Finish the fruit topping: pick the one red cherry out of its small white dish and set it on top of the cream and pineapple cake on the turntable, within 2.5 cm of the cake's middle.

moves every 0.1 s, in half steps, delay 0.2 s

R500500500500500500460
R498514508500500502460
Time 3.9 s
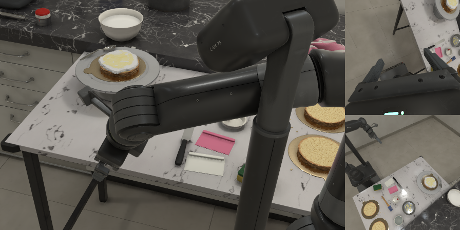C538 R475656413474582552540460583110e589596389

R496538520500502504460
R501560538500504508500
R509576556498504510500
R524580567498504512460
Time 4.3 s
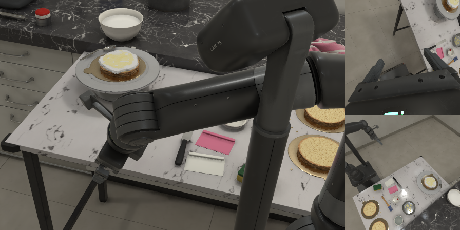C538 R474664417473581552542461582103e589596389

R534574575498504512460
R544564579500504512460
R552558581500504512460
R558550581498504512460
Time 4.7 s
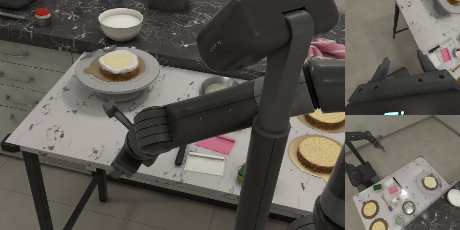C538 R481680433467579552547466581067e592596389

R562544582498504512500e530504501
R564540582500504512500e526504501
R568538582500504512500
R570534582500506510500
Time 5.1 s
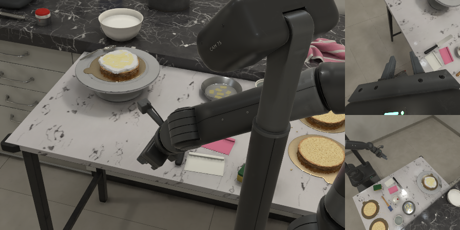C538 R492689448463576553552471580035e597596388

R570530584500506510500
R572528584500504512500
R574528582500504512500
R574524582500506510500
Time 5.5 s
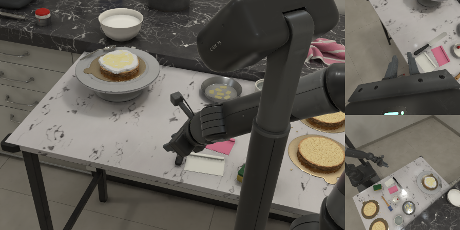C538 R509697468457573554557476578027e600597387

R574524584498506510500
R574522584500504512500
R574520584500504512500
R574518584500506510500
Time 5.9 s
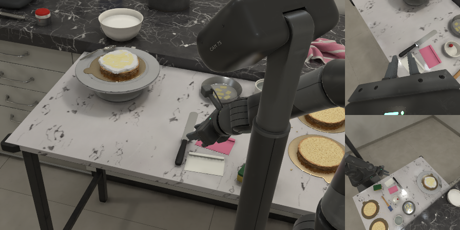C538 R525703486453569554562482577027e592596389

R574520584500506510500
R574522584500504512500
R574522586500504512500
R572522586500506512500
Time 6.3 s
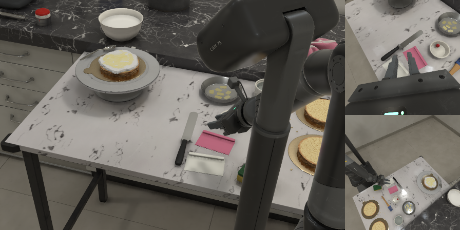C538 R541708504449566556565487575027e577596402

R570524586500506510500
R566528586500504510500
R562532588500504512500e455556619
R550538583500506512500
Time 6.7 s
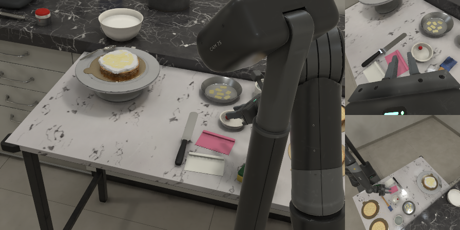C538 R555712520446562557569493572027e565601418

R534542571500506512500
R515538552500504510500
R501530532
R494518516
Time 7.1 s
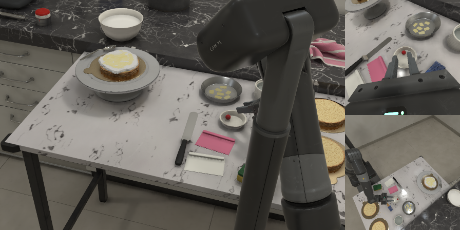C538 R564722537443557559571500570027e558616445

hold
hold
hold
hold
R500500500
